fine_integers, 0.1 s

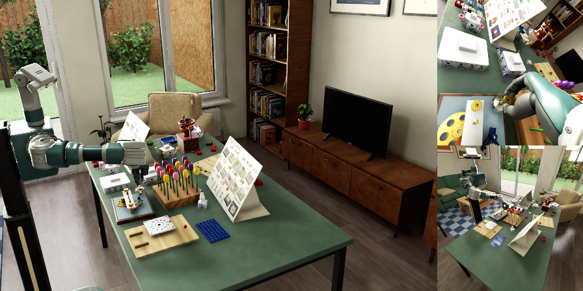R 462 85 867, -1 1 -100, 57 82 0, 16, tips 14 30 124, 24 61 126, 7 61 125, -10 43 56, -22 42 51. Base. Camera 90 -1713 1787, 39 84 -38, 90 -43 -4
46210,8550,86675,-9389,-29814,-131,1584,1409,2994,12415,2405,6072,12562,679,6084,12526,-988,4292,5584,-2175,4157,5102,0,0,0

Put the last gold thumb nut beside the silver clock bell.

46299,8500,85711,-9389,-29809,-128,35,1433,3744,12219,2276,5578,12364,659,5740,12399,-1003,4235,5603,-2138,4157,5101,-3,-1,1
